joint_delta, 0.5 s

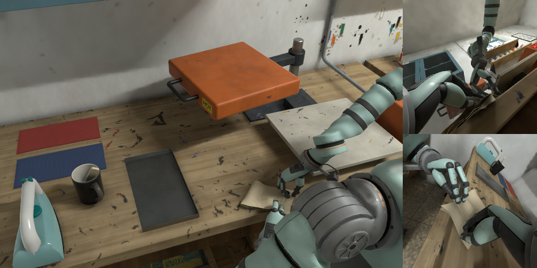R joints 96 23 -110 101 -136 35 -131, 374 74 16, -4 -9 -99, 41 91 -10, 4, tips 13 31 104, 18 47 105, 4 47 105. L joints 1 49 -58 105 33 62 -41, 333 136 24, 79 -55 -28, -23 16 -96, 0, tips 12 -32 106, 18 -39 105, 3 -42 106. Torso joints 299. Camera -271 556 832, 75 -24 -61, -32 -95 -1

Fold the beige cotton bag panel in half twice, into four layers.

R499499499499500500500501t500500500i500501500m500500500 L507494494499496493504500t501487496i498507497m500505497
